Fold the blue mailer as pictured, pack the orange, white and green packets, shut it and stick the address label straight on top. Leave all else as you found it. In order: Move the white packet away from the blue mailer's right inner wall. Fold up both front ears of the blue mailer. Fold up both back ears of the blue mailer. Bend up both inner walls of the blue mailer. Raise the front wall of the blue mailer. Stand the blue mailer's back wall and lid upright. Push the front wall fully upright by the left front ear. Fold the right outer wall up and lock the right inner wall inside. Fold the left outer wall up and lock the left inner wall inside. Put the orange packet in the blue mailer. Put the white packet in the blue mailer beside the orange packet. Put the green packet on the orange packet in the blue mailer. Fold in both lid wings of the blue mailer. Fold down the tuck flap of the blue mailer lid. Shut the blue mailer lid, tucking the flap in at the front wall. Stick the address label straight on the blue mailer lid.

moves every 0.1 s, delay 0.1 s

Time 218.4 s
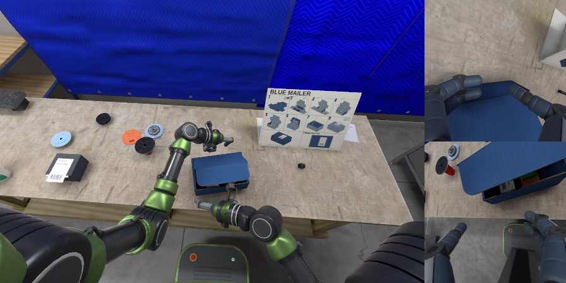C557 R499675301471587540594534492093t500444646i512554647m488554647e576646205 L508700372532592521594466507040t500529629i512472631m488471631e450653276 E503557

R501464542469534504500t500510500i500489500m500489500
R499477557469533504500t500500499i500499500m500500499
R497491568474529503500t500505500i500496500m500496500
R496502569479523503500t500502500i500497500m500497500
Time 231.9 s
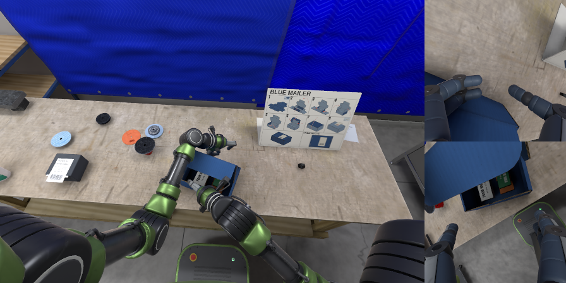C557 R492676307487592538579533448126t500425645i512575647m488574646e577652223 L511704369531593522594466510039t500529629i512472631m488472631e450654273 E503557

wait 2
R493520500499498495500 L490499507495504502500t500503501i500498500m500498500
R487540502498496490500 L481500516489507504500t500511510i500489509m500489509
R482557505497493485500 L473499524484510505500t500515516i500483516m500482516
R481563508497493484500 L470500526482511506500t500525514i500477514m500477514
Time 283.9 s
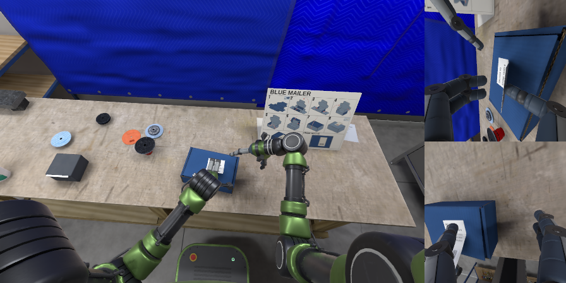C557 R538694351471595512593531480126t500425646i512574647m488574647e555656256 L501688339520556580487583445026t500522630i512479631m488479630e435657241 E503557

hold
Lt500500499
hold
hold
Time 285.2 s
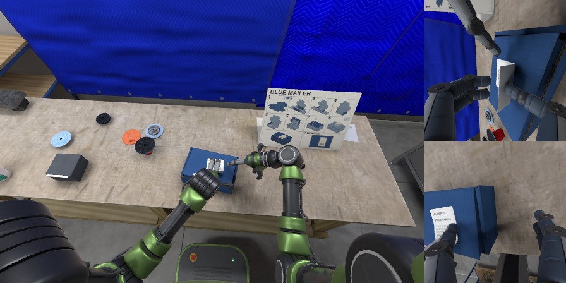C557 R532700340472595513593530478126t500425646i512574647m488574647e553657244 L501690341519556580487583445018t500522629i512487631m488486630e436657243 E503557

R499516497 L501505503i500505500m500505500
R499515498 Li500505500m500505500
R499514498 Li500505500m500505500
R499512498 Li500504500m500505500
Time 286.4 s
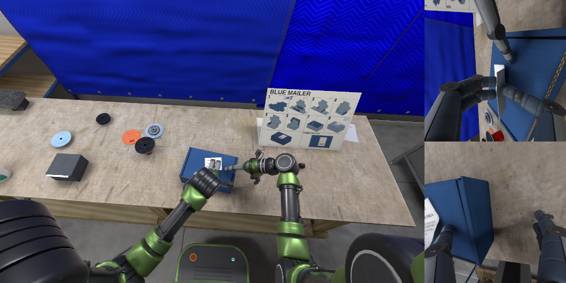C557 R531708339469594513592533478126t500420643i512574647m488574647e552657243 L501691342519556580487583445002t500515629i512496631m488496630e436657243 E503557

R500506499t500512505 L500497500t500495500
R500509499t500513505 L500494501t500495500
Rt500514505 L501490503t500495500
R500509499t500515506 L501488504t500495500
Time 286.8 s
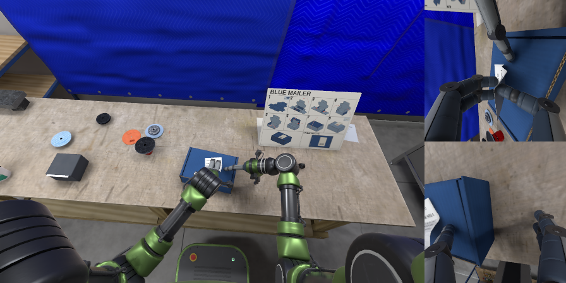C557 R531708340469594513592533479126t500420643i512574647m488574647e552657243 L501691342519556580487583445000t500511630i512496631m488496631e436657243 E503557

Rt500516506 L501486505t500499499i500502499m500502499
Rt500517507 L501484506t500498497i500503498m500504497
Rt500518507 L501482508t500497496i500505497m500505497
Rt500519508 L502480509i500503498
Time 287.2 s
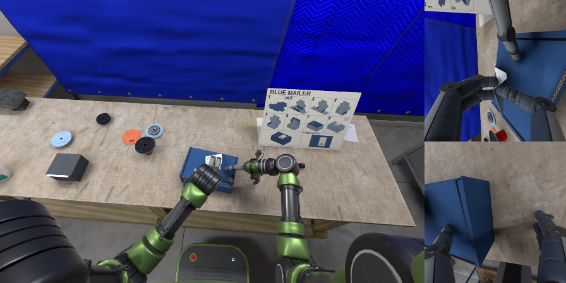C557 R531708340468594514591535479126t500420643i512574647m488574647e552657244 L502686344519556580487583445000t500508629i512497630m488497630e438657245 E503557

Rt500520508 L503479510i500503499
Rt500521508 L503479511t500498499i500501500m500502499
Rt500522508 L502484508
Rt500522508 Lm500502500
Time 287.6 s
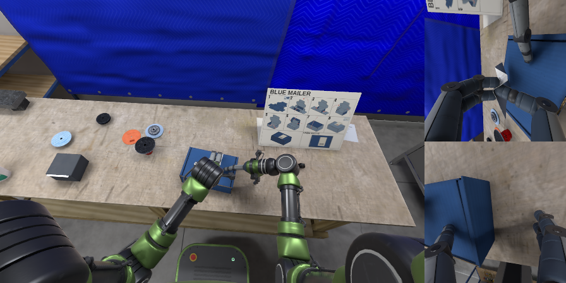C557 R531708340467593514591535479126t500421644i512574647m488574647e552657244 L503681346520557580487583445000t500508628i512498630m488497629e440657248 E503557

Rt500523508
Rt500524508 L500499501
Rt500524507 Li500502499m500502499
Rt500525507 Lt500497499
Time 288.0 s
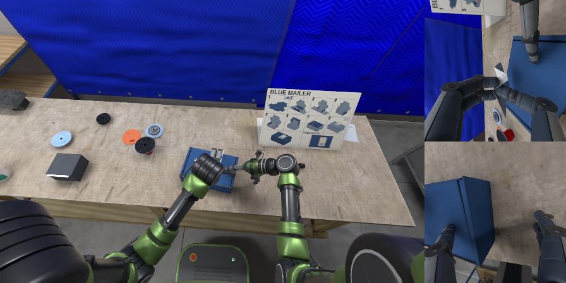C557 R531708340467593514591535479126t500422644i512574647m488574647e553657244 L503678348520556580487583445000t500508628i512498630m488498630e442657249 E503557

Rt500525507
Lm500503499
Rt500524507 L501500501
Rt500525507 L501500502m500503498
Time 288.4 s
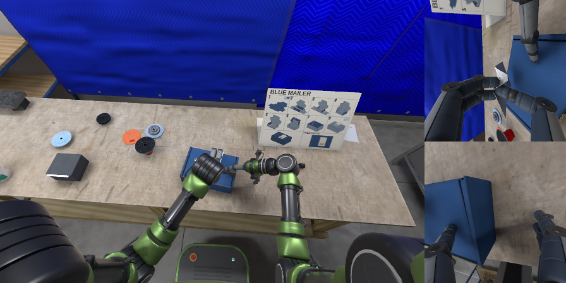C557 R531708340467593514591536479126t500424645i512574647m488574647e553657244 L503678348520556580487583445000t500508629i512498630m488498630e442657249 E503557

Lt500496498i500503499
Lm500503498
hold
Rt500525508
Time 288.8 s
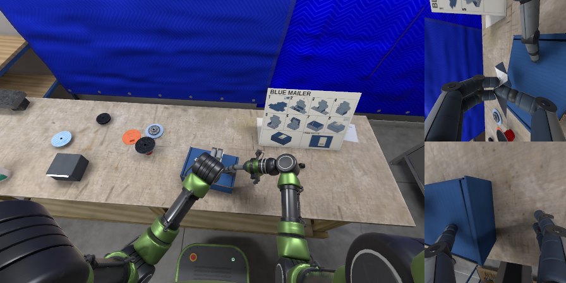C557 R531708340467593514591536479126t500424645i512574647m488574647e553657244 L503678348519556580487583445000t500508629i512498630m488498630e442657250 E503557

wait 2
R501505498 Lt500498499i500501499m500502499
R501500498 Lt500500499i500501500m500501500
R501494498 Lt500502500i500498500m500498500
R502489499 L500501500t500503500i500497500m500497500
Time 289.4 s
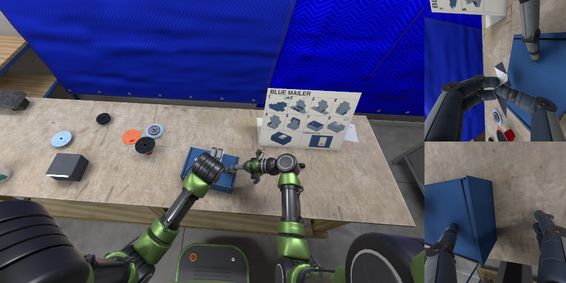C557 R531707340467593514591535479126t500429647i512574647m488574647e553657243 L503678348519556580487583445000t500508629i512498630m488498630e442657250 E503557

R505486506t500517504 L498504500t500504500i500495500m500495500
R510482513t500512503 L497507500t500504500
R514480520t500504501 L495510500500501500500t500503500
R516477523t500495499 L495512500t500502500
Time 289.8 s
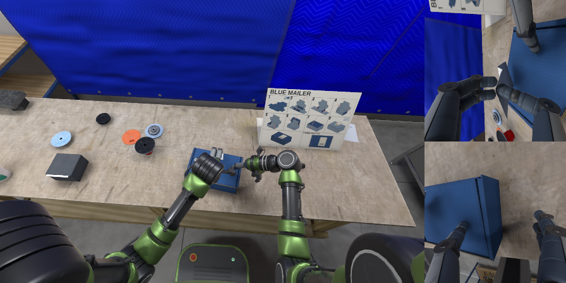C557 R533702342470595513592532478112t500445652i512574647m488574647e553657246 L503680348520556580487583445002t500513629i512493630m488493630e441657249 E503557

R516476524t500483495 L494513500
R515478523t500482494 L494512500501501500500
R511484516t500486495 L495509499
R506490509
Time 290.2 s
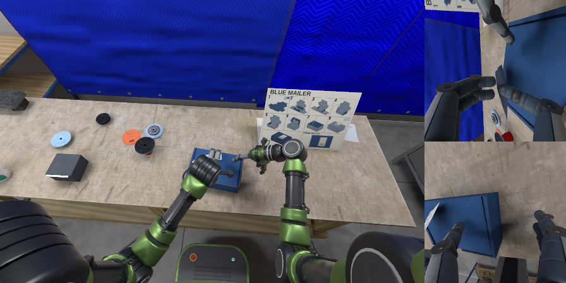C557 R538696349471595512593531478126t500430648i512574647m488574647e554657254 L501684348520556580486583445004t500514629i512493630m488493630e440657247 E503557

hold
L499500499
hold
Lt500499500
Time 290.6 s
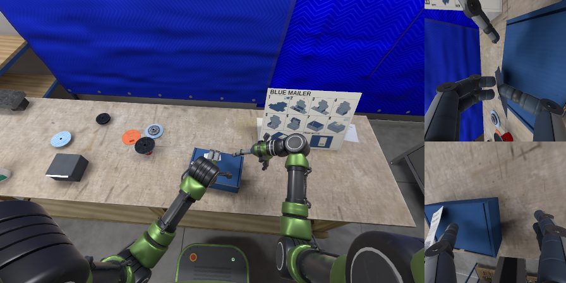C557 R539694350472595512593531478126t500426646i512574647m488574647e555657255 L500684348521556580486583446004t500514629i512493630m488493630e440657246 E503557

hold
R500500499
hold
L499499498
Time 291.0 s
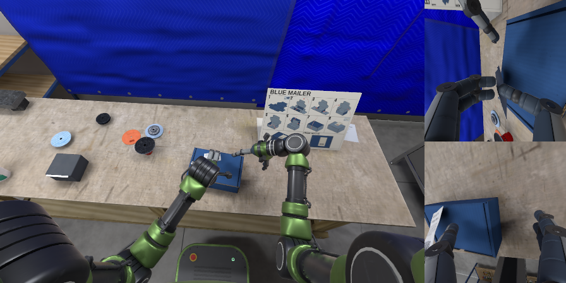C557 R539694351472595512593530478126t500426646i512574647m488574647e555657255 L500684348521556580486583446003t500513629i512493630m488493630e440657246 E503557

hold
hold
hold
hold
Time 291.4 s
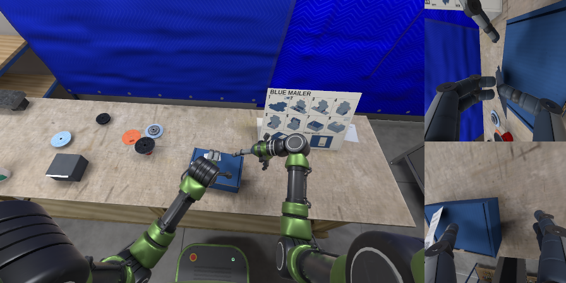C557 R539694350472595512593531478126t500426646i512574647m488574647e555657255 L500684348521556580486583446003t500513629i512493630m488493630e440657246 E503557

L500496499500502501500
L501493498500505502500
L502492498501509504500
L503494498501512505500
L504496498501514506500
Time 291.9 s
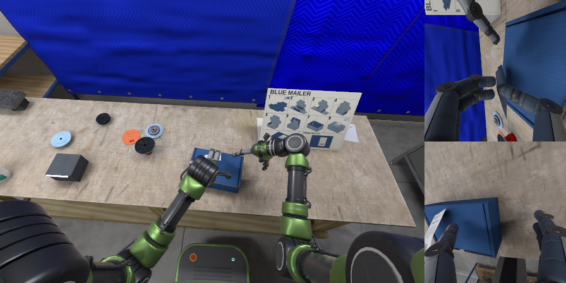C557 R539694350472595512593531478126t500426646i512574647m488574647e555657255 L501682348525556579480583448003t500513629i512493630m488493630e440657246 E503557

L504498497501515506500
L504498497501516506500
L504500497502515505500
L502504496501511504500
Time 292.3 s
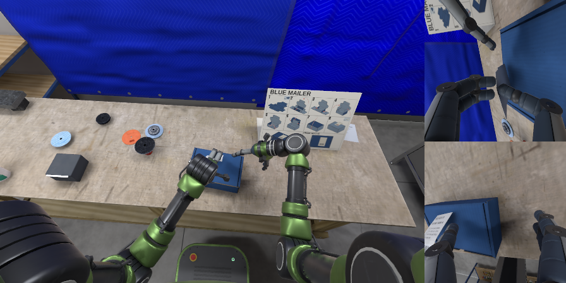C557 R539694350472595512593531478126t500426646i512574647m488574647e555657255 L502682347534557575466581453003t500513629i512493630m488493630e440657246 E503557

L501510495
L499513494
L498515493
L497516490
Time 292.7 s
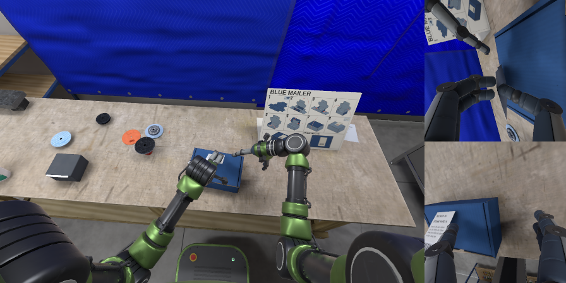C557 R539694350472595512593531478126t500426646i512574647m488574647e555657255 L503685346537558573462581455003t500513629i512493630m488493630e439657246 E503557

L497516487
L497515486
L497512486
L497508490
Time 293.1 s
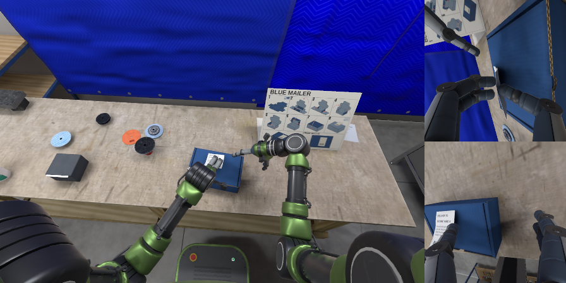C557 R539694350472595512593531478126t500426646i512574647m488574647e555657255 L502690343536558573462581455003t500513629i512493630m488493630e437657243 E503557

L498504494
hold
hold
hold
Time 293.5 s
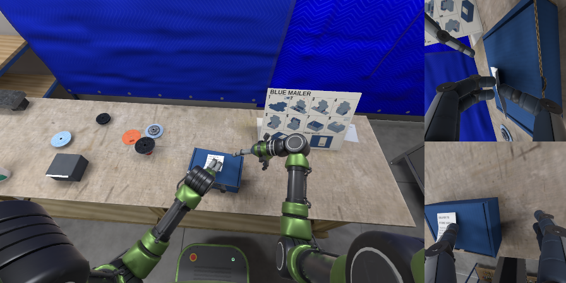C557 R539694351472595512593530478126t500426646i512574647m488574647e555657255 L502691341537558573462581455003t500513629i512493630m488493630e435657241 E503557

hold
R499508490500498500500
R499517482500496500500
R497524474500496500500
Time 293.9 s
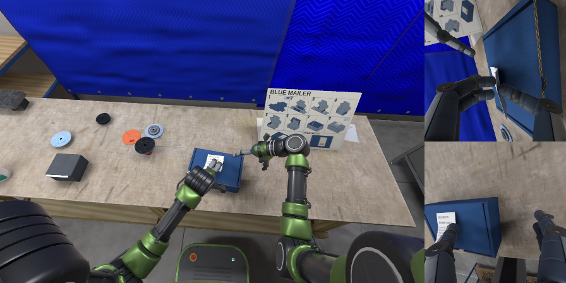C557 R539695350472595512593530479126t500425646i512574647m488574647e555657255 L501691341537558573462581455003t500513629i512493630m488493630e435657240 E503557

R495524473
R495522477
R496520484 L500499500t500501500
R497519491 L501494505
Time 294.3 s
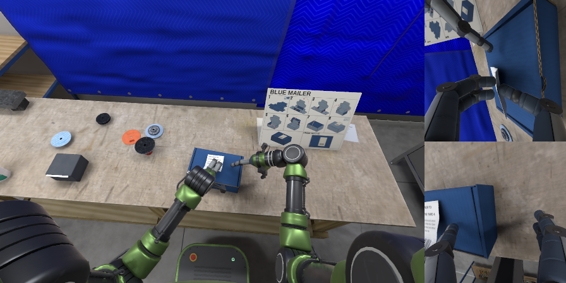C557 R538703342471595511593531482126t500425646i512574647m488574647e554657249 L501691341537558573462581455003t500513629i512493630m488493630e435657241 E503557

R498517496 L502489511
R499516498 L503484515
R500514499 L503481515
R500512498 L503480513t500499500
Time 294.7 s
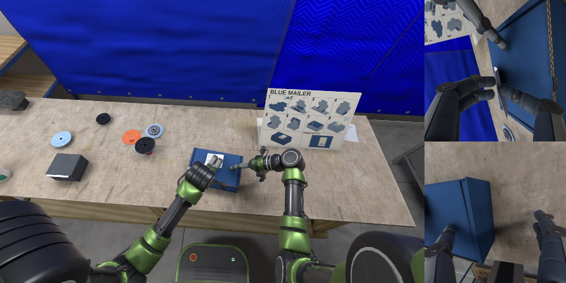C557 R537708341470595512593532482126t500420643i512574647m488574647e553657247 L502688345537558573462581455004t500514629i512493630m488493630e438657244 E503557

Rt500506503 L502479510
Rt500509504 L502478508
R499506498t500511505 L503478506
Rt500513506 L506480503
